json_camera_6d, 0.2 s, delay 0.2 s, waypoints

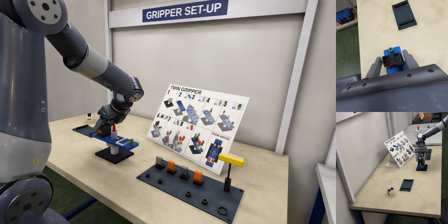R -260 55 753, -61 59 53, 54 -19 82, 58. Base. Camera 373, 5 -96 -26
{"arm": {"position": [-0.260, 0.055, 0.753], "rotation": [-0.584, -0.786, 0.200, 0.536, -0.189, 0.823], "gripper": 0.058}, "base": [0.000, 0.000, 0.000]}

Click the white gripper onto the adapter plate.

{"arm": {"position": [-0.277, 0.005, 0.773], "rotation": [-0.576, -0.793, 0.199, 0.538, -0.184, 0.823], "gripper": 0.052}, "base": [0.000, 0.000, 0.000]}
